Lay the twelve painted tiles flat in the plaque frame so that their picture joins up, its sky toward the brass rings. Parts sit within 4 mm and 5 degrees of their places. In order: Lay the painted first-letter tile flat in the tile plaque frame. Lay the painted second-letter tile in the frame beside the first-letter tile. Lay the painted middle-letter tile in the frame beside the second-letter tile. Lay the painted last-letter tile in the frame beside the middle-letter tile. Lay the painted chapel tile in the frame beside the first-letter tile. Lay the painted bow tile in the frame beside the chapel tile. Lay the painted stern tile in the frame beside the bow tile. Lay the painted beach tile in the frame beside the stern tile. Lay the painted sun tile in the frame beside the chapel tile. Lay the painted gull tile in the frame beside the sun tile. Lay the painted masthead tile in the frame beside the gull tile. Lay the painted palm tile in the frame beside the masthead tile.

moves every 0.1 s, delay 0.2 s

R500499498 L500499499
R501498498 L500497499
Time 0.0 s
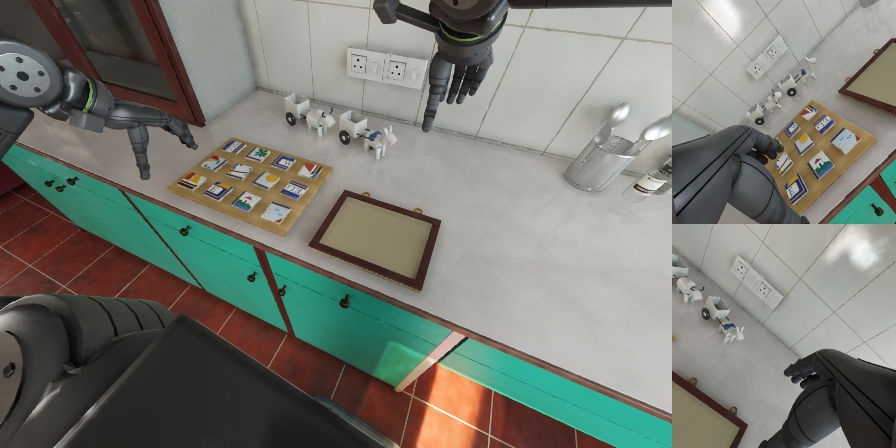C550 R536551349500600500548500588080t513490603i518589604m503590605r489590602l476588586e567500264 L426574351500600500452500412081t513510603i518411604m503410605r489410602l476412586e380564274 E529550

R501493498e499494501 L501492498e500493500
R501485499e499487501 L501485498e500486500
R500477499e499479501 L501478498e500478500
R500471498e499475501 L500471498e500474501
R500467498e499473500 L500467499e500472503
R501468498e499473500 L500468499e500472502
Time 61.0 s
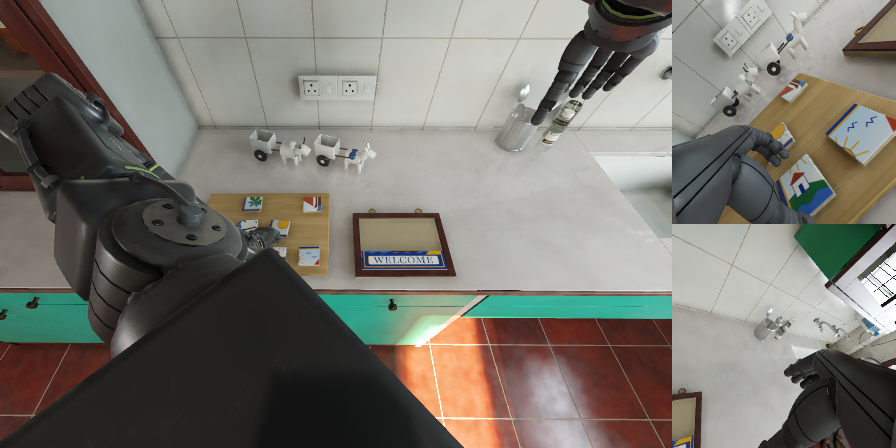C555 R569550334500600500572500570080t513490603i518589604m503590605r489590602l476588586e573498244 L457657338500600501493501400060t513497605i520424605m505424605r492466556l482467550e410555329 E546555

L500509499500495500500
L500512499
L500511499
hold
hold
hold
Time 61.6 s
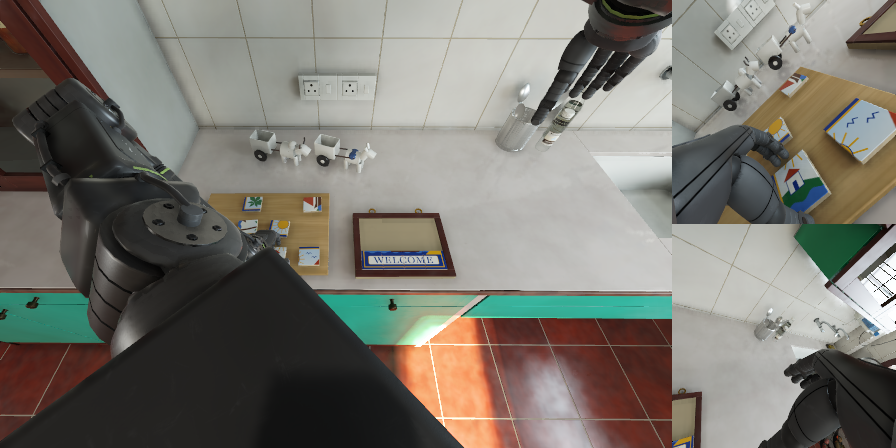C555 R569550334500600500572500570080t513490603i518589604m503590605r489590602l476588586e573498244 L457661338500600501498501400060t513497605i520424605m505424605r492466556l482467550e413558331 E546555

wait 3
L501499499
hold
hold
Lt500495500i500506500m500505500
hold
Li500506500m500505500
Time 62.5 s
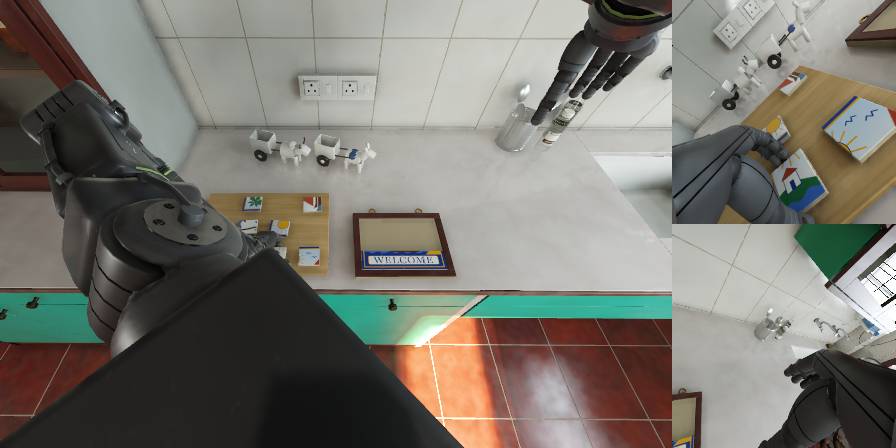C555 R569550334500600500572500570080t513490603i518589604m503590605r489590602l476588586e573498244 L457661338500600501498501400056t513495605i520427605m505427606r492466556l482467550e414559331 E546555

Lt499500500i500501500m500501500
Lt500495500i500502500m500502499r500500499
Lr500500498l500499498
L500498498r500500497l501500498
L500494498i500503500m500502500
L502490499r500500498l500500498
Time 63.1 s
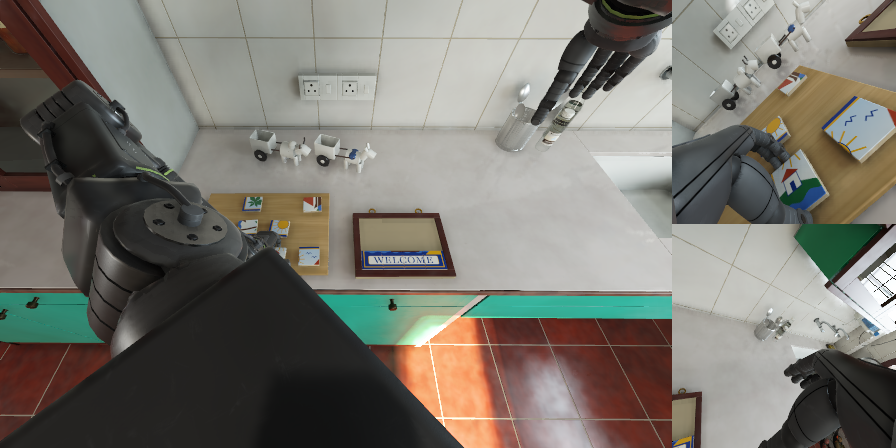C555 R569550334500600500572500570080t513490603i518589604m503590605r489590602l476588586e573498244 L457661338500600501498501400052t513494605i520429605m505429605r492466554l482467548e414559331 E546555

L506487500
L517486503
L533485506500499500500
L551485512t501495500r500499499
L567486515
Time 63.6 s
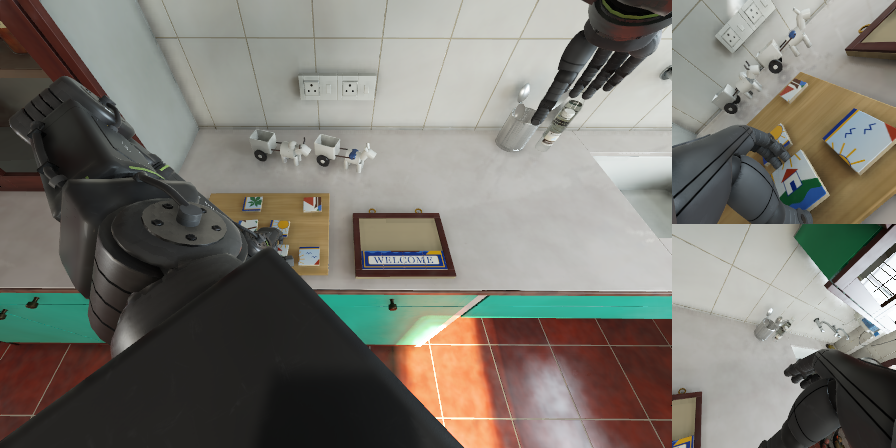C555 R569550334500600500572500570080t513490603i518589604m503590605r489590602l476588586e573498244 L465655340500600501498501400052t513494605i520429605m505429605r492466552l482467546e413558331 E546555

L574489517
L575492517
L574495515500499500500e564517531
L576497515e577506532
L577498517e581501527
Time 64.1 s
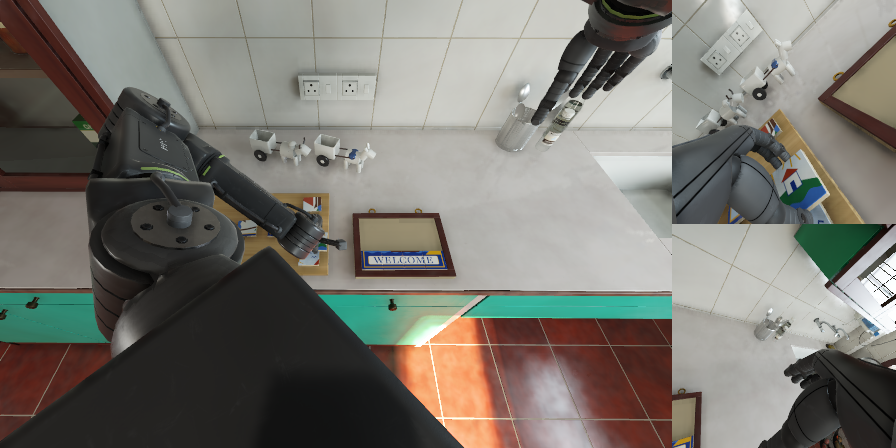C555 R569550334500600500572500570080t513490603i518589604m503590605r489590602l476588586e572498244 L492652347500600500499500400052t513494605i520429605m505429605r492465551l482467546e432567342 E546555

L571501517e573500518
L560505514
L542508509
L525508504501499499500
L511506501
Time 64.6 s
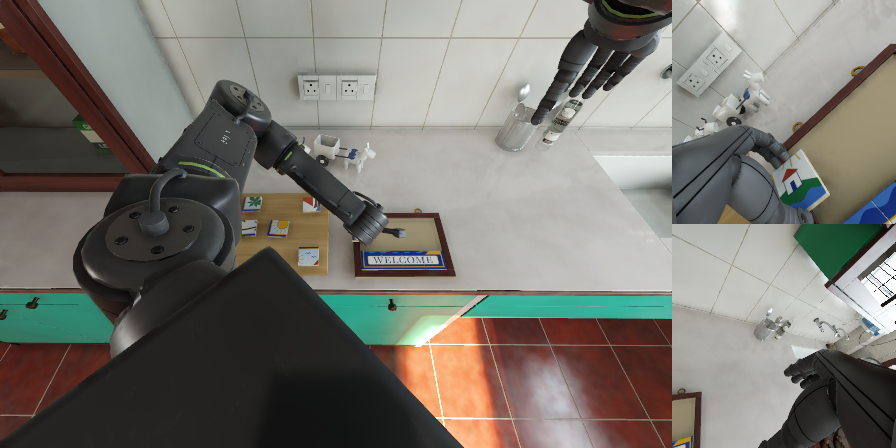C555 R568550334500600500572500570080t513490603i518589604m503590605r489590602l476588586e572498244 L520654353499600501500501400052t513494605i520429605m505429605r492465551l482467546e460569350 E546555

hold
L501500499
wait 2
L500500499
L499504499
L499508499499500500500
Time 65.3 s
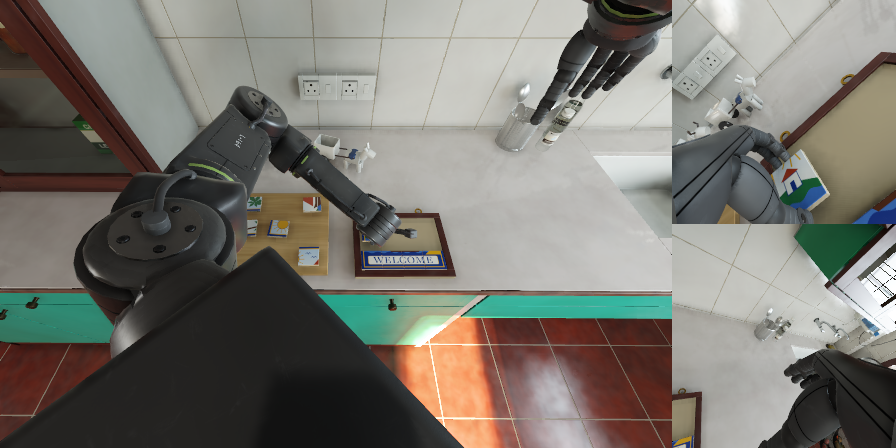C555 R568550334500600500572500570080t513490603i518589604m503590605r489590602l476588586e572498244 L523656354500600501501501400052t513494605i520429605m505429605r492465551l482467546e463570350 E546555

L498510499
L498508498
L498505498
L498503499
hold
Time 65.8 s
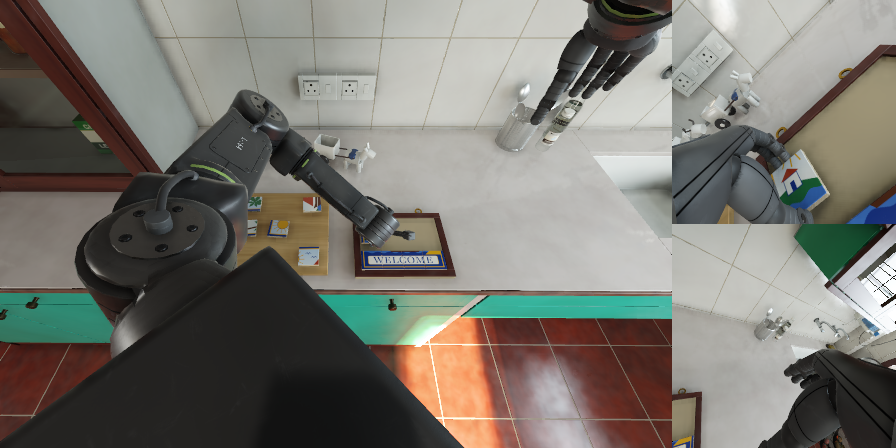C555 R568550334500600500572500570080t513490603i518589604m503590605r489590602l476588586e572498244 L522659354500600500501500400052t513494605i520429605m505429605r492465551l482467546e463572349 E546555

hold
hold
L499499498t500496500i499502500
L499499497t500499500i500501500m500501500
Lt500501500i500499500m500499500
L499499498499500500500t500501500i500499500m500498500
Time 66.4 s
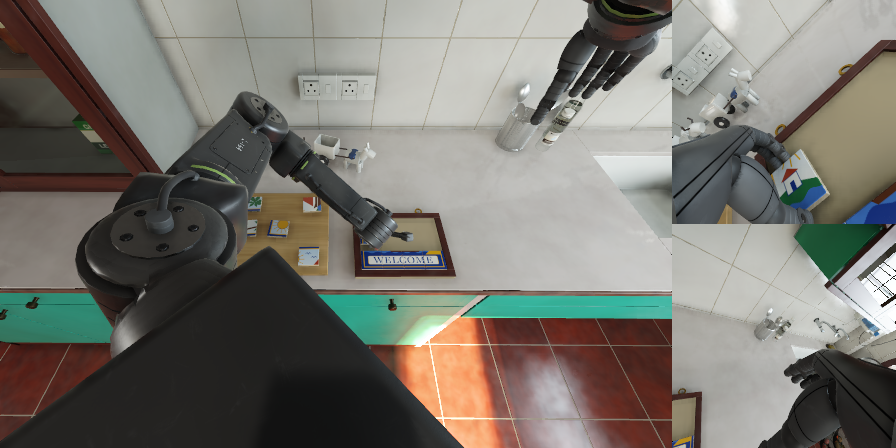C555 R568550334500600500572500570080t513490603i518589604m503590605r489590602l476588586e572498244 L522660354500600500501500400053t513494605i520429605m505429605r492465551l482467546e463572349 E546555

L499498499495501500500t500502500i500498500m500497500
L499496500490502500500t500503500i500497500m500497500
L499495500488503500500
L499495498489504500500t500501500i500497500m500498500r500500501l500500501
L499496493493503500500r500500502
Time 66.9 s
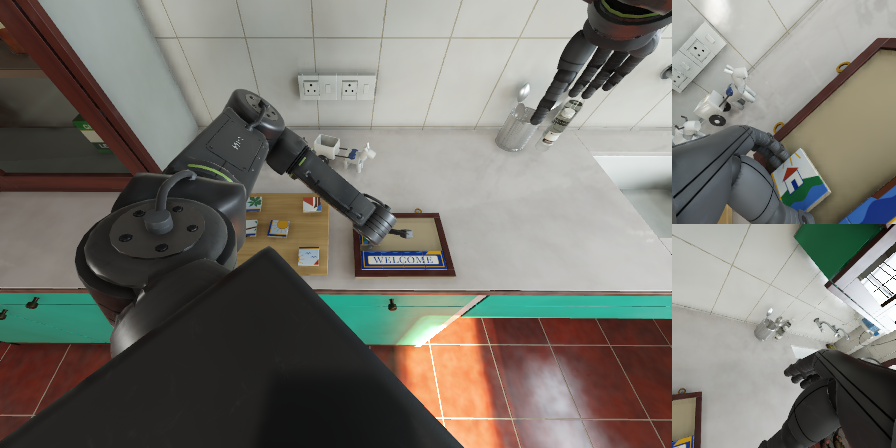C555 R568550334500600500572500570080t513490603i518589604m503590605r489590602l476588586e572498244 L521659354500599490498490401059t513497605i520426605m505425605r492465551l482467546e461570350 E546555

L499497489i500499500r500501502
L500498486t499500500r500501502l500500501
L500499486r500500502l500500501e505498501
L500499488l500500501e505498501
L499499491r500500501l501500502e504500500
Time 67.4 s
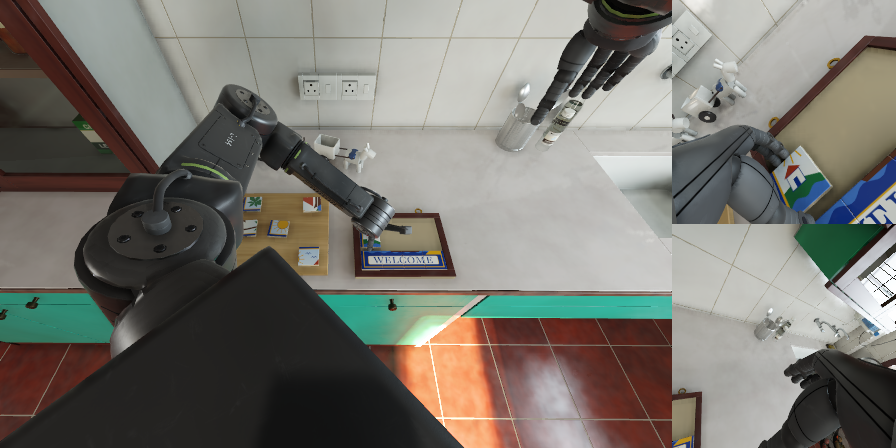C555 R568550334500600500572500570080t513490603i518589604m503590605r489590602l476588586e572498244 L521658349500599485496485401060t513497605i520424605m505424605r492466554l482467548e459570350 E546555

hold
hold
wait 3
L500499502
L500498506i499501500m500501500
L500493506
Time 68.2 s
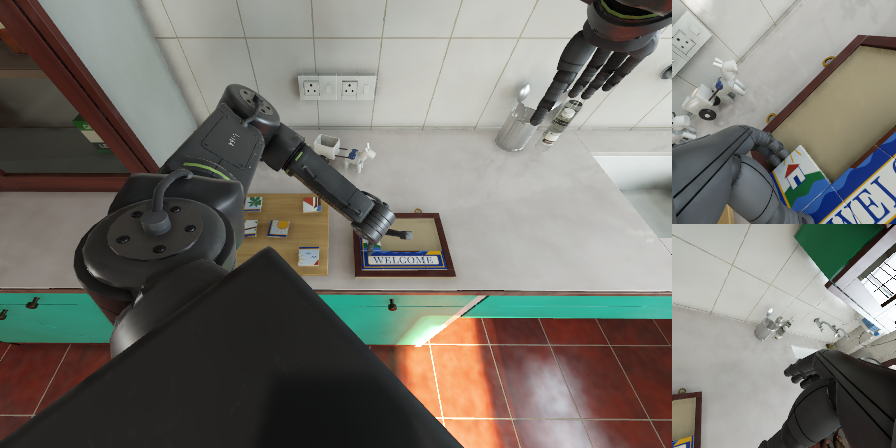C555 R568550334500600500572500570080t513490603i518589604m503590605r489590602l476588586e572498244 L521658348499599485496485401061t512497605i520423605m505424605r492466555l482467550e460570350 E546555

L499487504
L497484503502496500500
L493485505504491500500
L484486511505481501500e498493501
L474488519506470501500e499488502
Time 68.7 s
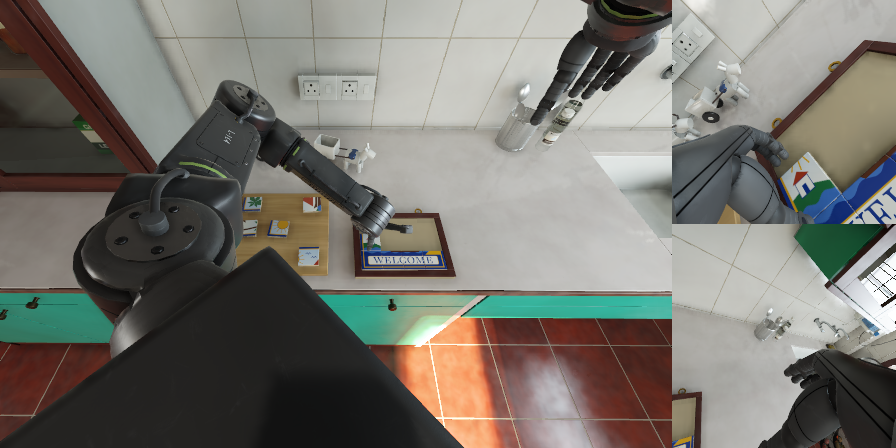C555 R568550334500600500572500570080t513490603i518589604m503590605r489590602l476588586e572498244 L520654351500599487500487401060t512497605i519424605m505425605r492466555l482467550e458568350 E546555

L463490527506457502500r500500501e505479504
L455493534506448502500e509472505
L451496538505442503500e510474504
L449499539504440504500e506482502
L449502539503440504500e505491501
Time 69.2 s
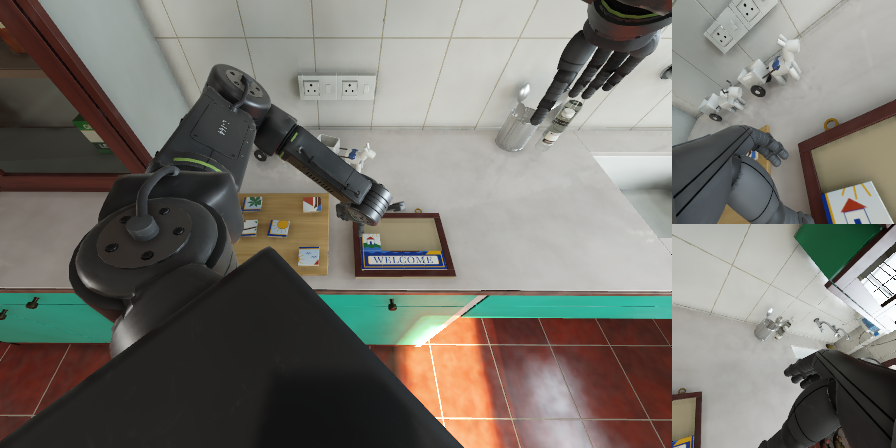C555 R568549334500600500572500570080t513490603i518589604m503590605r489590602l476588586e572498244 L505650363503600496557494418060t512497605i519424605m505425605r492466556l482467550e459559352 E546555

L449505539502441504500e502498500
L454508535501446503500e504505500
L461509530501454502500
L473511521501467502500
L483511513501479501500
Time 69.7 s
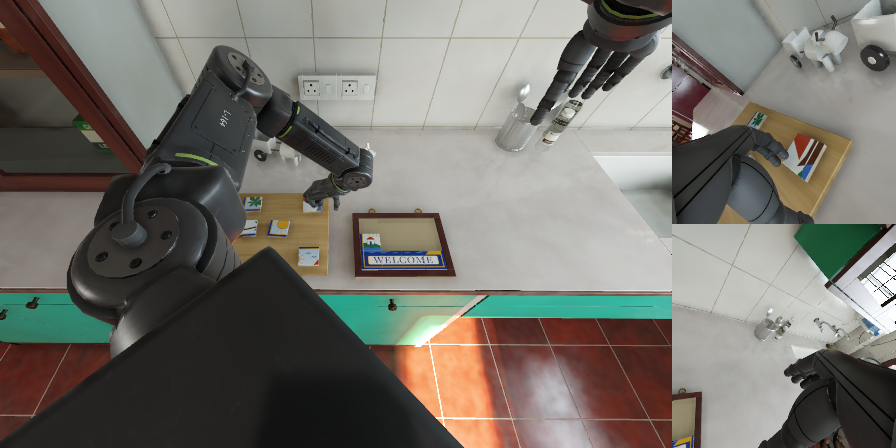C555 R568550334500600500572500570080t513490603i518589604m503590605r489590602l476588586e572498244 L486653378501600499598499481060t512497605i519424605m505425605r492466556l482467550e459558352 E546555

L492508505
hold
hold
hold
L499504498500500501500
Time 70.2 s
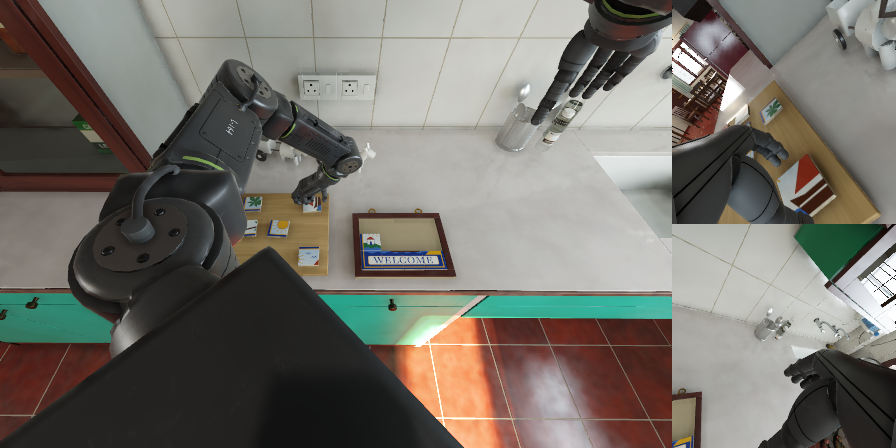C555 R568550334500600500572500570080t513490603i518589604m503590605r489590602l476588586e572498244 L480657382500600500600500505060t512497605i519424605m505425605r492466556l482467550e460561351 E546555

L499508498
L499511498
L500509499
L500506499
hold
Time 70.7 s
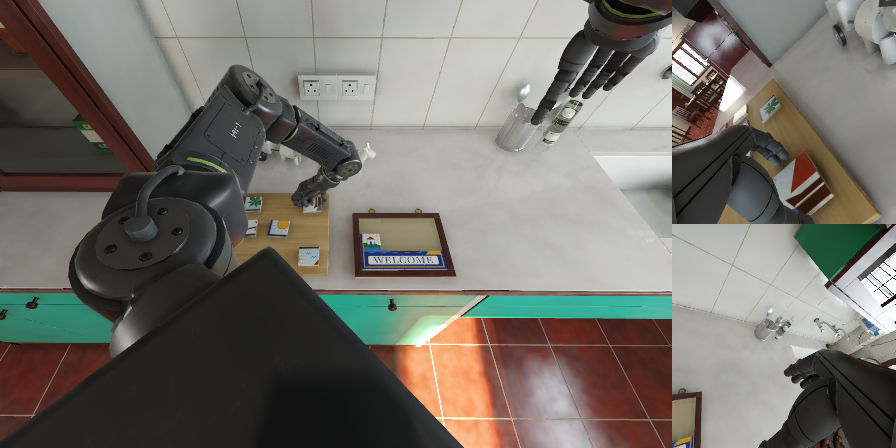C555 R568550334500600500572500570080t513490603i518589604m503590605r489590602l476588586e572498244 L480660382499600499600501506060t512497605i519424605m505425605r492466556l482467550e462564351 E546555

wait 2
Lt500497500i501504500m500503500
Lt500495500i501506500m500505500
Li500506500m500505500
Lt500495500m500504500
Lt500497500i500501500m500501500r500500499
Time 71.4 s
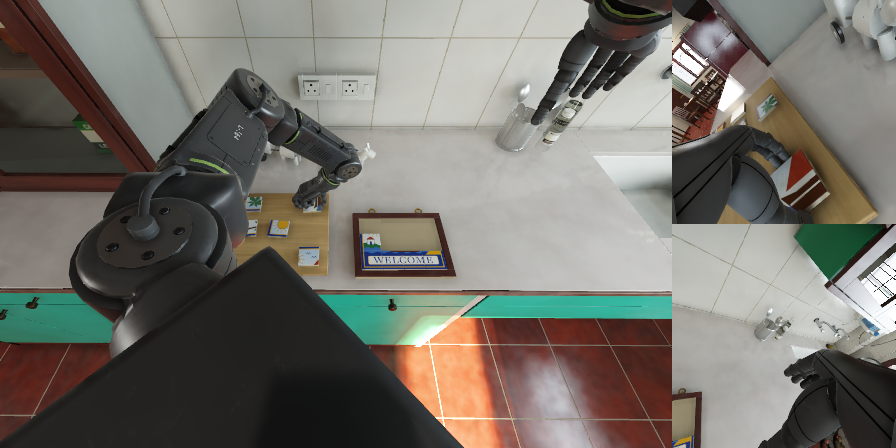C555 R568550334500600500572500570080t513490603i518589604m503590605r489590602l476588586e572498244 L480661382499600500600501505054t512495605i520428605m505428605r492466556l482467550e462564351 E546555

Lt500495500i500502500m500501500r500500498l500500499
L500498498i500503500m500502500r500500497l500500498
L500495498
L501491498r500500498l500500498
L504488497500503500500
L510486494500507500500
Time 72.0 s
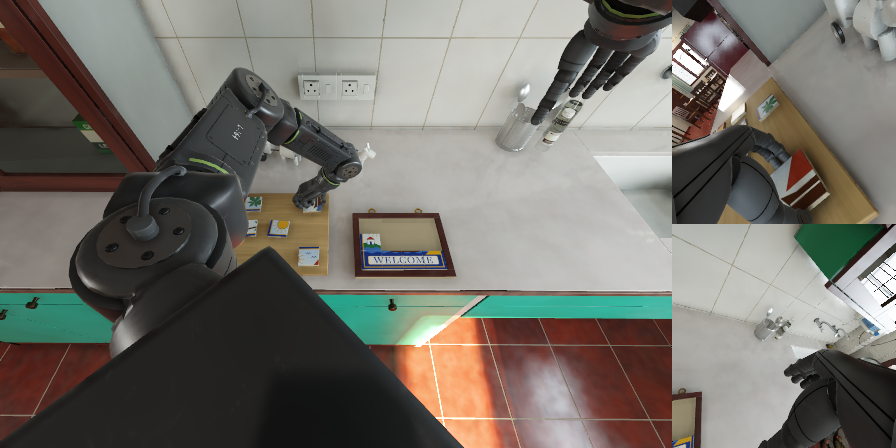C555 R568550334500600500572500570080t513490603i518589604m503590605r489590602l476588586e572498244 L480659382499600500600501505052t512494604i520429605m505429605r492466553l482467547e462564351 E546555

L522485487500518500500r500499499l500500499
L536484480501529500500e511486502
L551485473501542500500e521485502
L562487468500551500500e529486501
L568490464500556500500e536490499
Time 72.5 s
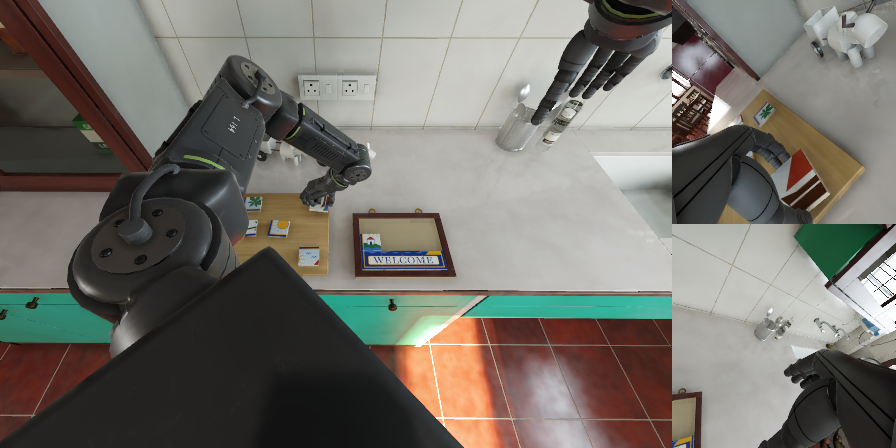C555 R569550334500600500572500570080t513490603i518589604m503590605r489590602l476588586e572498243 L494654376499600501595501468052t512494604i520429605m505429605r492465551l482467546e464559352 E546555

Re500502502 L570493463500558500500e538491498
L570496462500558500500e539493496
L568500463500557500500e539496494
L562502467500551500500
L553506471500544500500e524508494
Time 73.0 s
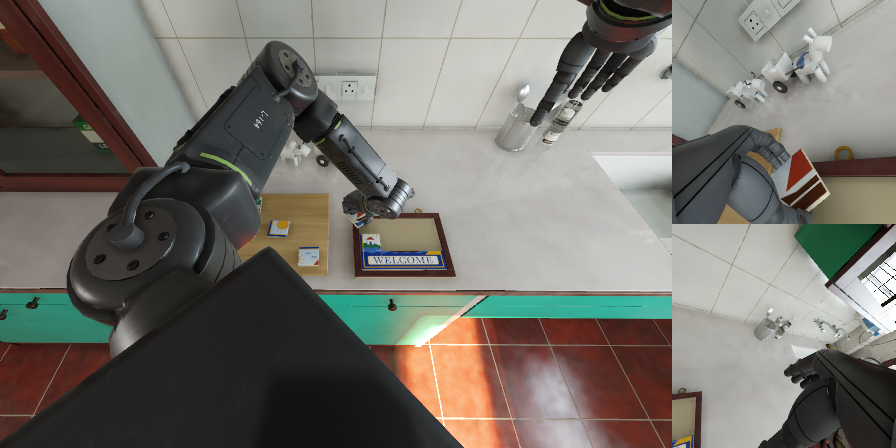C555 R568549334500600500572500570080t513490603i518589604m503590605r489590602l476588586e572498244 L523651361499600502538502408052t512494604i520429605m505429605r492465551l482467546e480554351 E546555

L538509479499532499500e512514496
L523510486499520499500e507514497
L511507494500510499500e505508498
L504504497
hold
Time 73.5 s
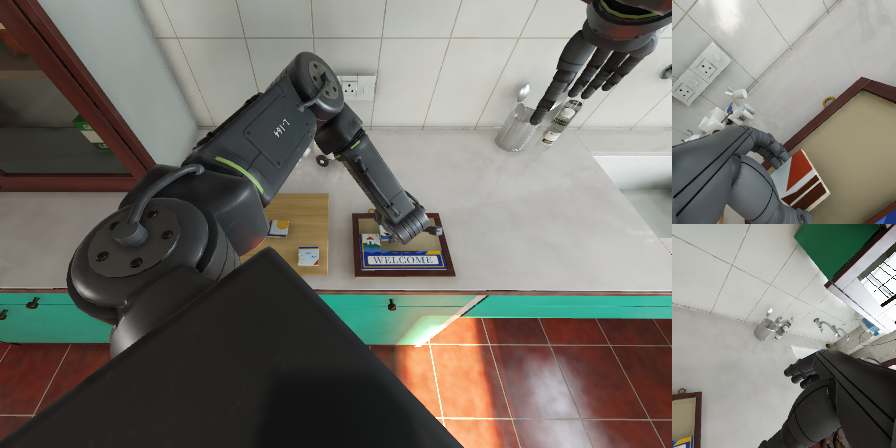C555 R568550334500600500572500570080t513490603i518589604m503590605r489590602l476588586e572498244 L536655354500600501501501400052t512494604i520429605m505429605r492465551l482467546e487558349 E546555

hold
hold
L499504499
L498509499499500500500e496510500
L498511499e494514500
L498509499e493514500
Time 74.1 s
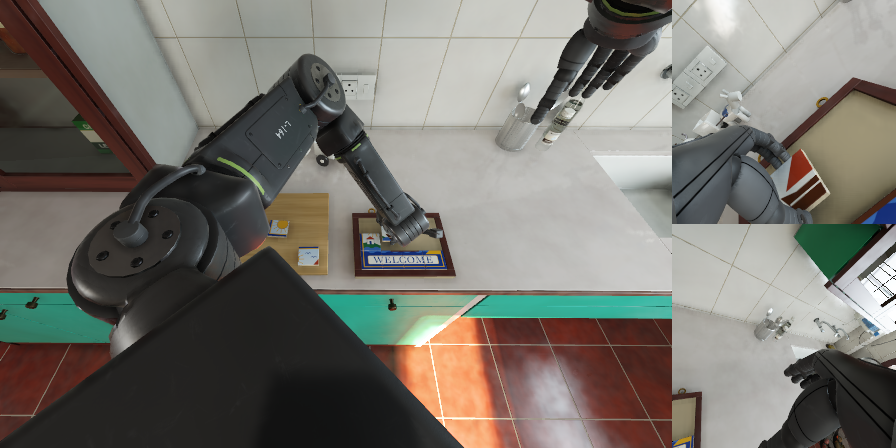C555 R568549334500600500572500570080t513490603i518589604m503590605r489590602l476588586e572498244 L536657354500600501501501400052t512494604i520429605m505429605r492465551l482467546e487560349 E546555

L498506499
L498503499
hold
hold
hold
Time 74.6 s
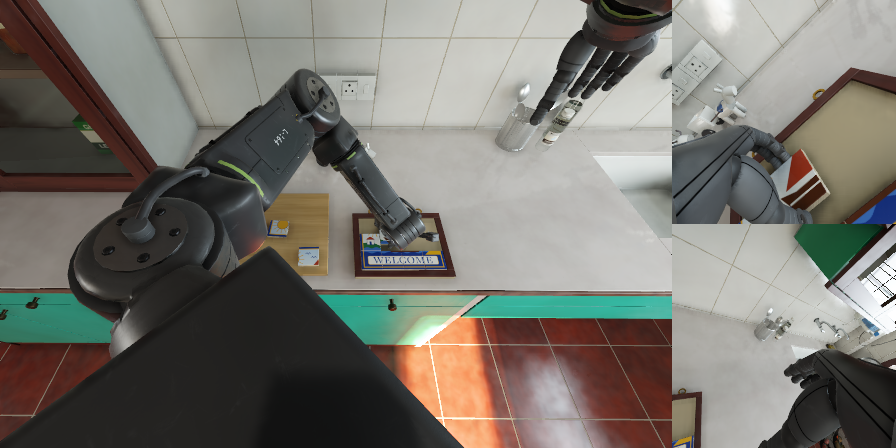C555 R568550334500600500572500570080t513490603i518589604m503590605r489590602l476588586e572498244 L535660354500600500501500400052t512494604i520429605m505429605r492465551l482467546e485564349 E546555

L499499498t501497500i500501500m500501500
Lt499500500i500501500m500501500
Lt500501500i500499500m500499500
L499499498t500502500i500498500m500498500
L499498499495501500500t500502500i500497500m500497500e491501502
L499496500490502500500t500503500i500497500m500497500e482502504
L499495499487503500500t500501500e477500505
L498495497488503500500i500498500m500498500r500500501l500500501e480500504
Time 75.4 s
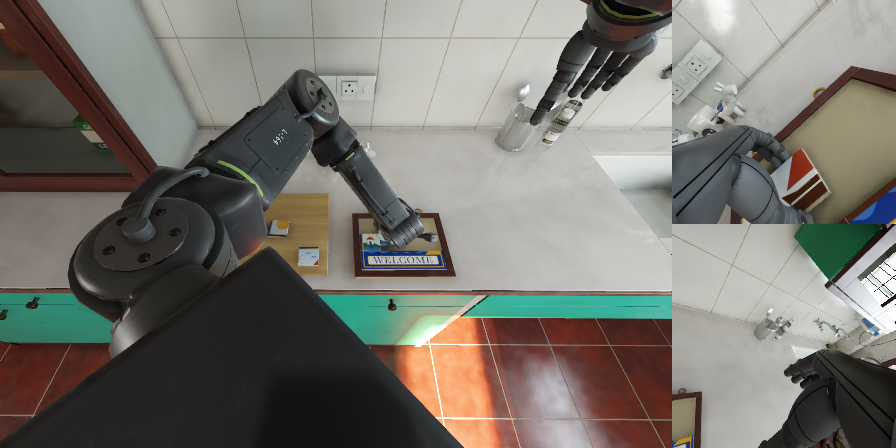C555 R568550334500600500572500570080t513490603i518589604m503590605r489590602l476588586e572498244 L535660354500600498500498400057t513496605i520427605m506427605r492465551l482467546e482564350 E546555

L499496493r500500502e486502502
L499498489e493506500
L500499486l500500501
L500499485r500501501l500500501
L500499487l500500501
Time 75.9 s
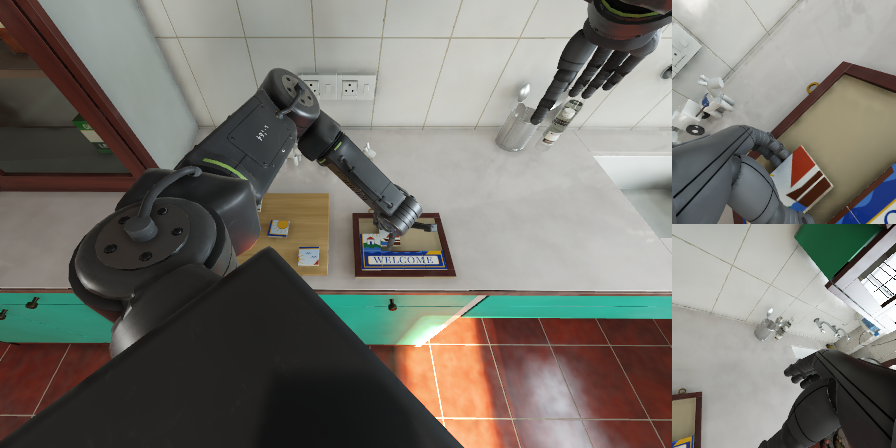C555 R568550334500600500572500570080t513490603i518589604m503590605r489590602l476588586e572498244 L535658351500599485497485401060t512497604i520424605m506424605r492466553l482467547e476565350 E546555

L499499490r500500501
hold
hold
hold
hold
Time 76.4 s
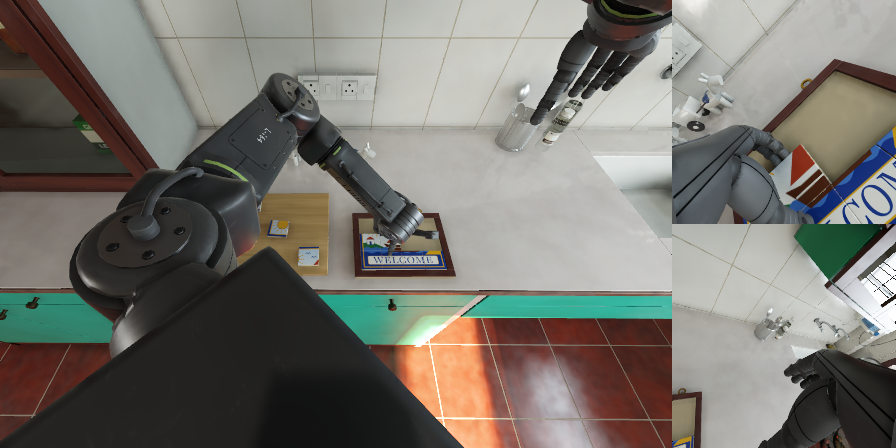C555 R568550334500600500572500570080t513490603i518589604m503590605r489590602l476588586e572498244 L534658348500599485497485401061t512497604i520423605m506423605r492466554l482467548e477566350 E546555

L500499502i499502500
L500498505
L500493506
L499488504l500500501
L495486500501500500500
L489487498503500500500r500500501
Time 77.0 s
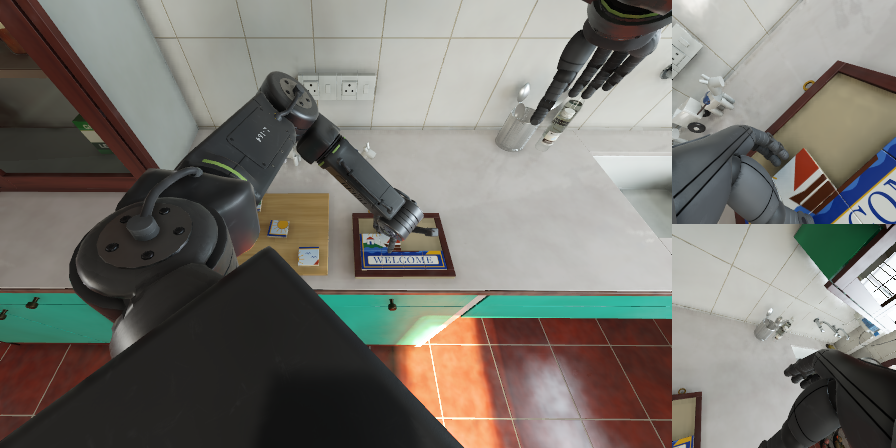C555 R568550334500600500572500570080t513490603i518589604m503590605r489590602l476588586e572498244 L534657350500599485497485401060t512497604i520425605m506424605r492466554l482467549e476564350 E546555

L474488496504500500500l501500501
L458490494505500500500e466493503
L439491493505500500500e449493501
L428492491504500500500e437493497
L421494490503500500500e422498489
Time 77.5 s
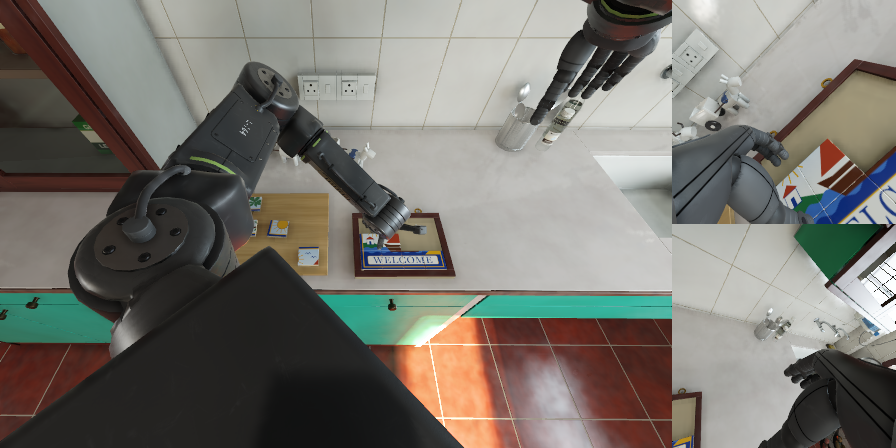C555 R568550334500600500572500570080t513490603i518589604m503590605r489590602l476588586e572498244 L521652349500600491497491400060t512497604i519425605m506424605r492466555l483467550e464561352 E546555

L418497489503499500500e410506477
L417498489503499500500e405506465
L416498491503499500500
L415499492
L416499492503500501500
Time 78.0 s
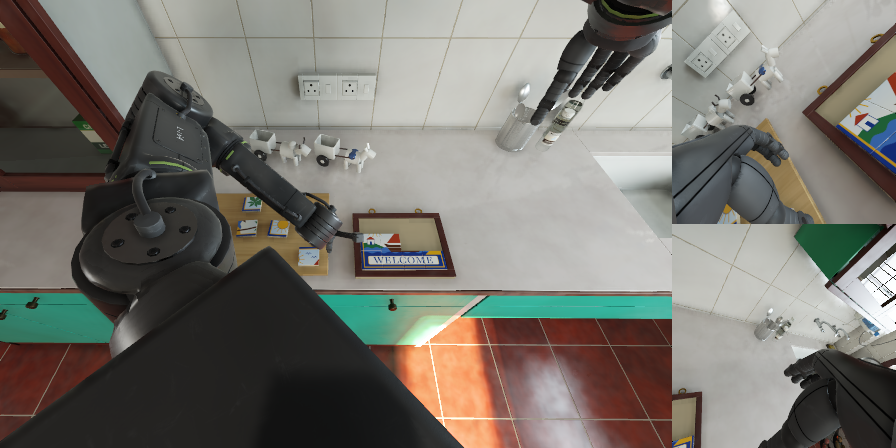C555 R569550334500600500572500570080t513490603i518589604m503590605r489590602l476588586e573498244 L488651345501600495498495400060t512497604i519425605m506424605r492466555l483467550e428562341 E546555

L416501491e443468450
L416501490502499501500e455463451
L416502490502499500500e467461457
L417503491e476464462
L417504491502500500500
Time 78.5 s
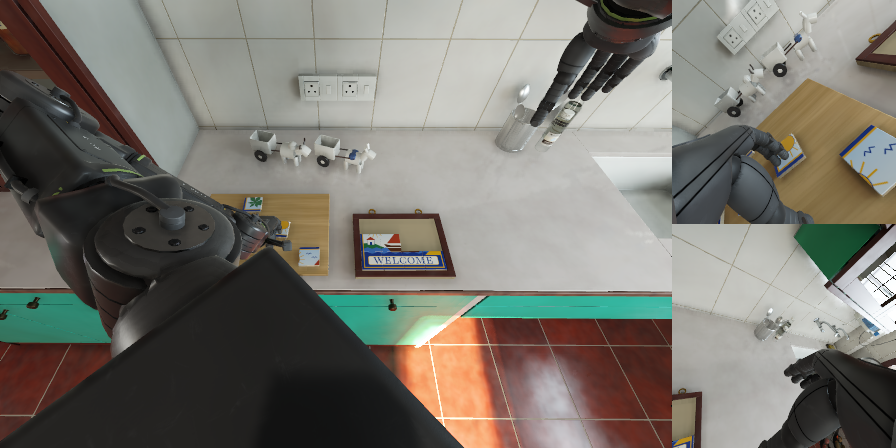C555 R569550334500600500572500570080t513490603i518589604m503590605r489590602l476588586e573498244 L448651342501600499498499400060t512497604i519425605m506424605r492466555l483467550e404549320 E546555

L419506491
L427508491
L437509492501499501500e487497472
L455509494e489503477
L472509496
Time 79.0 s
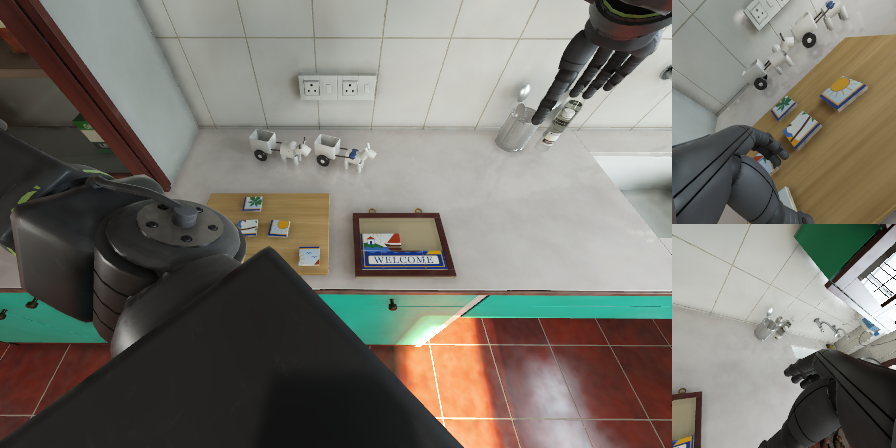C555 R569550334500600500572500570080t513490603i518589604m503590605r489590602l476588586e573498244 L419654339501600500498500400060t512497604i519425605m506424605r492466555l483467550e397540306 E546555

L487506497
hold
hold
hold
hold
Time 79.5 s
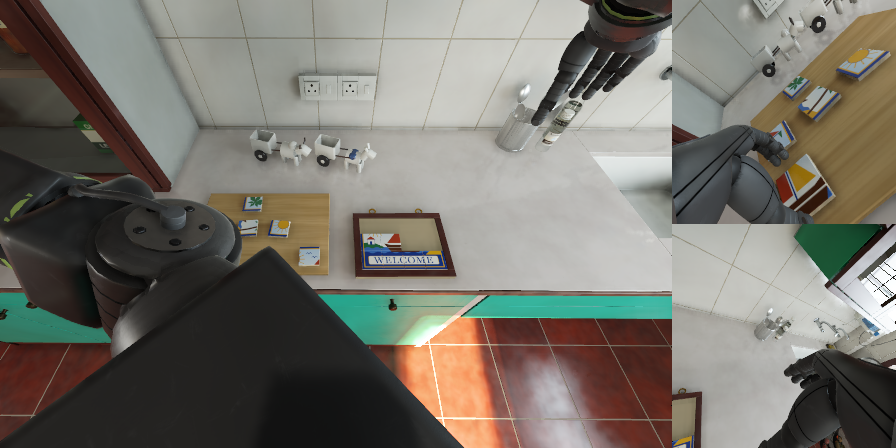C555 R569550334500600500572500570080t513490603i518589604m503590605r489590602l476588586e573499244 L412657338500600501499501400060t512497604i519425605m506424605r492466555l483467550e395542302 E546555

L500504499
L500509500500499500500
L500511500e505509515
L499510500e508509520
L500506499e508506518
L500503498e505503511
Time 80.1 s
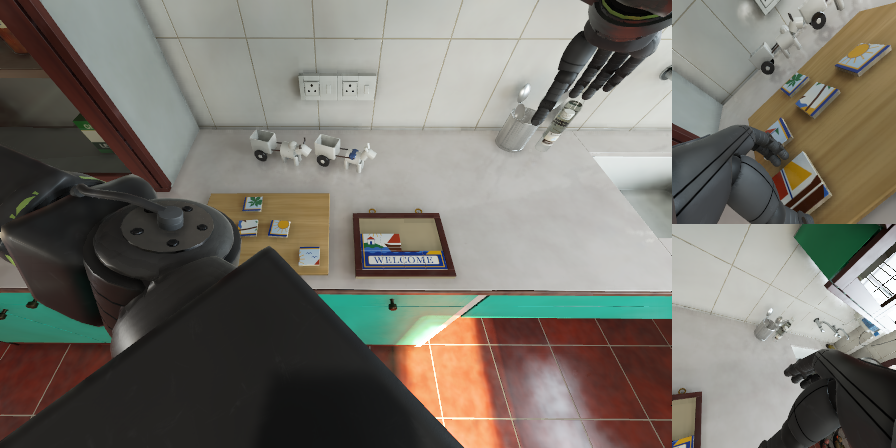C555 R569550334500600500572500570080t513490603i518589604m503590605r489590602l476588586e573499244 L412660339500600501500501400060t512497604i519425605m506424605r492466555l483467550e396544306 E546555

hold
hold
hold
hold
Lt500495500i500506500m500505500
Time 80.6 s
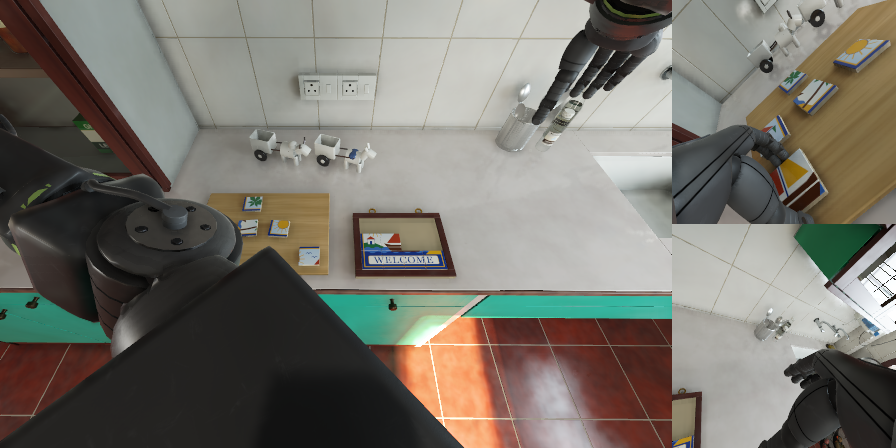C555 R569549334500600500572500570080t513490603i518589604m503590605r489590602l476588586e573498244 L412661338500600501500501400060t512497604i519425605m506424605r492466555l483467550e397545309 E546555

hold
Lt500495500m500505500
Lt500499500i500501500m499500500
Lt500495500i500502500m500501500r500500499l500500499
Lr500500497l500500498
L500497499i500503500m500502500
L500493499i500504500l500500498
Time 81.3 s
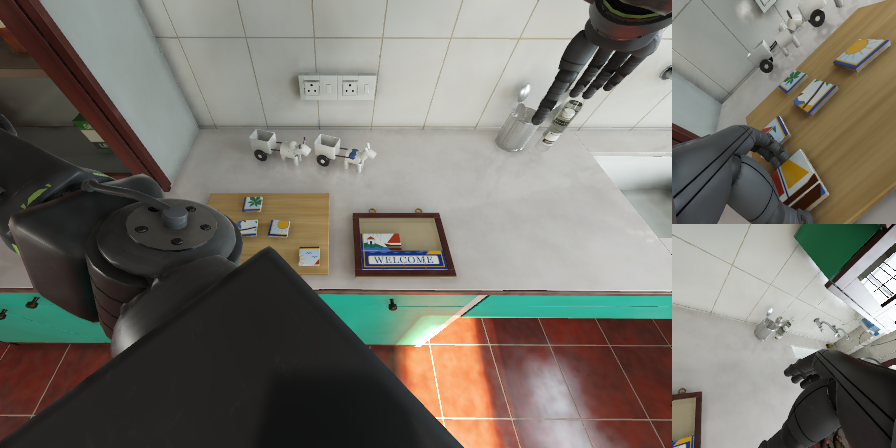C555 R569550334500600500572500570080t513490603i518589604m503590605r489590602l476588586e573498244 L412661338500600501500501400053t512494604i520429605m505428605r492466555l482467549e397545309 E546555

L503490499r499500498l500500498
L508489500t501495500
L519489501
L534489503
L552489505
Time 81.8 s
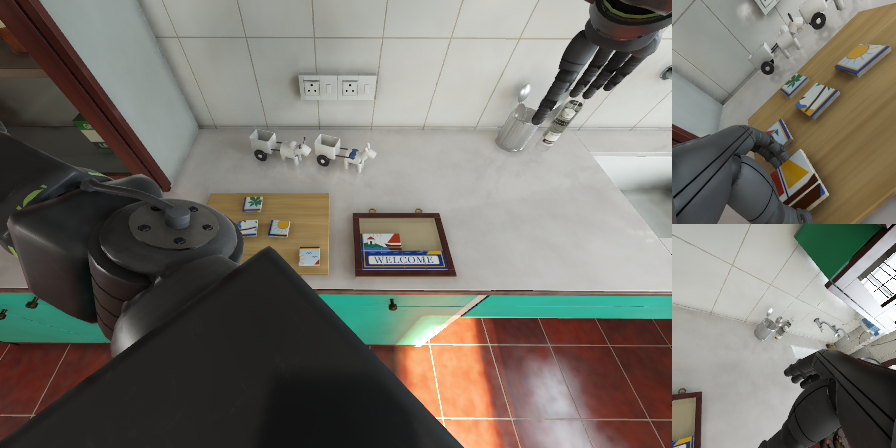C555 R569550334500600500572500570080t513490603i518589604m503590605r489590602l476588586e573498244 L414657339500600500500500400052t513493604i520429605m505428605r491466551l482467546e397542308 E546555

L567489507
L577491507
L582492508
L584494507
L585494507
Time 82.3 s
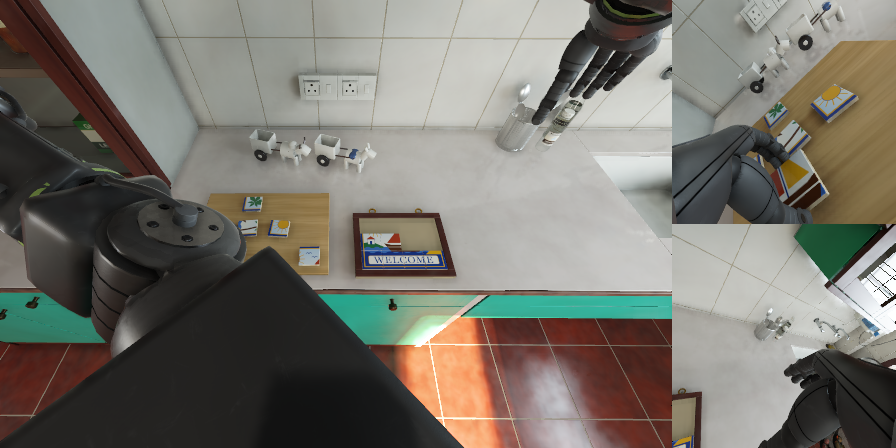C555 R569550334500600500572500570080t513490603i518589604m503590605r489590602l476588586e573498244 L438654342500600501500501400052t513493604i520429605m505428606r491466551l482467546e402546318 E546555

L585495507
L585495508
L585496508
L584497508e565530539
L584498507e575522537
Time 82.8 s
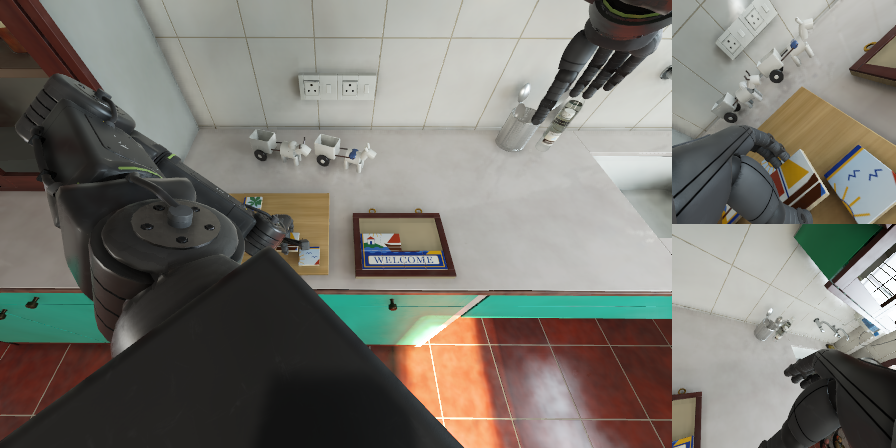C555 R569550334500600500572500570080t513490603i518589604m503590605r489590602l476588586e573498244 L474652346500600500500500400052t513493605i520429605m505428606r491466551l482467546e420561336 E546555

L585498508e588506536
L585498508e594498529
L584498509e591495519
L584499509e583500508
L583501508e580503499
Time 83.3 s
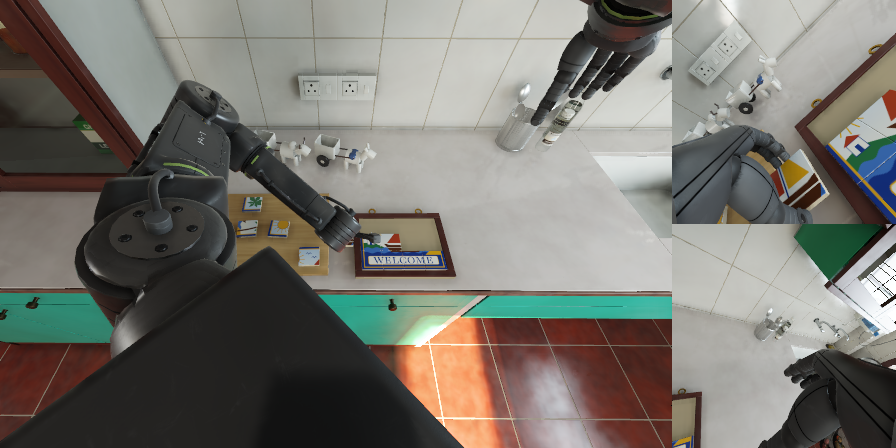C555 R569550334500600500572500570080t513490603i518589604m503590605r489590602l476588586e572498244 L510652350500600500500500400052t513493605i520429605m505428606r491466551l482467546e456566350 E546555

L578502507e575501493
L570504505e565502489
L555505504
L537507502
L520506501
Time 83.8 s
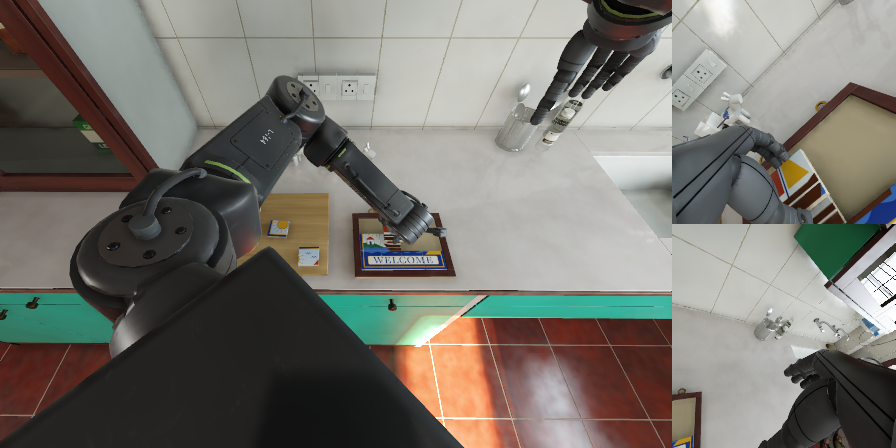C555 R568550334500600500572500570080t513490603i518589604m503590605r489590602l476588586e572498244 L545654354499600500500500400052t513493605i520429605m505428606r491466551l482467546e486567348 E546555

hold
hold
hold
hold
hold
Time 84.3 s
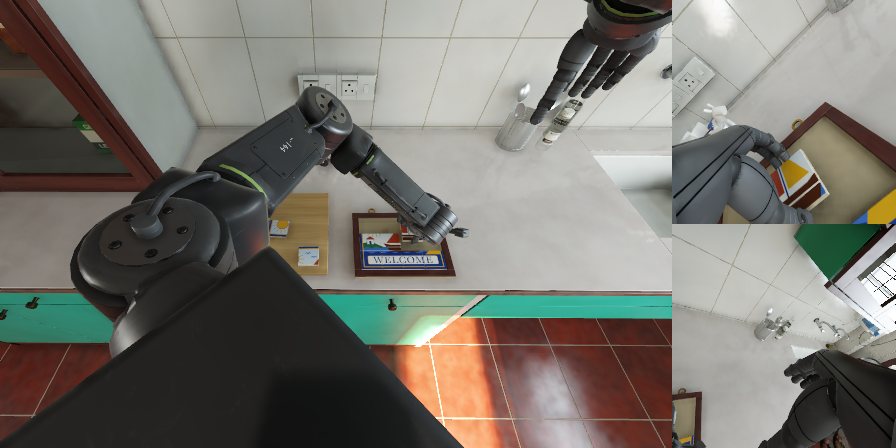C555 R568549334500600500572500570080t513490603i518589604m503590605r489590602l476588586e572498244 L550655354500600500500500400052t513493605i520429605m505428606r491466551l482467546e490569346 E546555

L499505499
L499509499501499500500
L498511499
L498508499
L497505498
L498503498
